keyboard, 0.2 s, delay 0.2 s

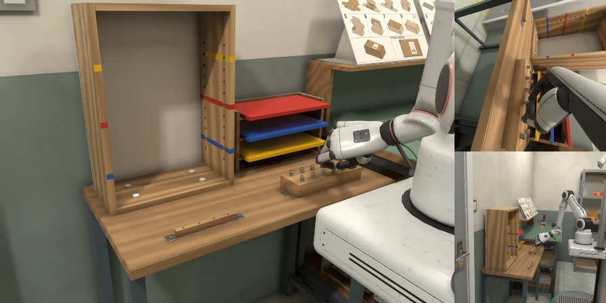R 312 422 1021, -9 70 71, -99 -10 -3, 0, tips 24 53 155, 26 80 157, 9 62 100, -14 58 89, -31 56 80. Base. Camera 480, 0 35 94, 100 0 0

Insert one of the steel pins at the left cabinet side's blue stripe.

> f1
